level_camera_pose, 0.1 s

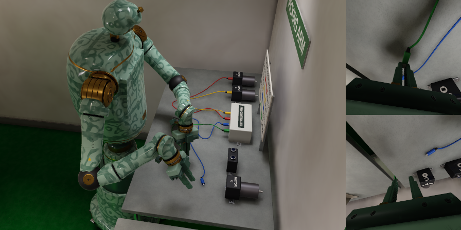R 58 1005 845, 51 84 -17, 31 1 95, 30. L 46 1053 1054, 2 97 -25, 89 10 45, 7. Base. Camera 1932, -1 62 79, 100 1 0
R515751461551584483531501595030 L512763513502597475589510545007 B500500500

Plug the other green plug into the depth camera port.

R515751470552585492529491595030 L516761517502593463576523561000
